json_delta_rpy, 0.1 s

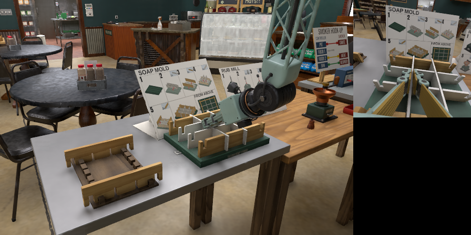R 862 -290 94, 82 1 -57, 1 -100 0, 5. Base. Camera 117 307 510, 79 -48 -38, -52 -85 1

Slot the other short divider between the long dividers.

{"arm": {"rotation": {"roll": 0.0, "pitch": -0.2, "yaw": 0.0}, "grip": 0.11}}
